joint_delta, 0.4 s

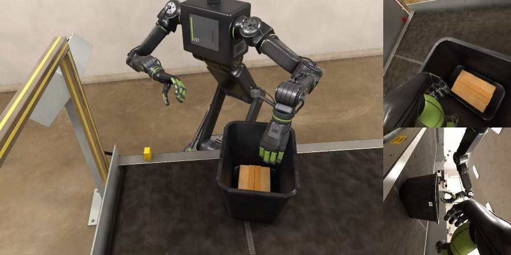R joints 41 26 -52 116 -110 39 111, 427 97 260, 61 58 -53, -47 81 34, 46, tips 15 17 124, 21 77 125, 4 77 125, -12 78 122, -27 80 109. L joints 54 70 -30 72 73 -96 -3, 440 550 256, -40 -6 -91, -91 -5 41, 46, tips 15 -16 124, 21 -77 125, 4 -78 125, -13 -78 122, -27 -80 109. Torso joints 435. Camera 1167 871 1012, -56 -52 -64, -64 76 -6

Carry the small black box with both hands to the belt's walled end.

R500500500500500500500501t499500500i500500500m500500500r500500500l500500500 L473525507542453520682500t500501500i500500500m500500500l500500500
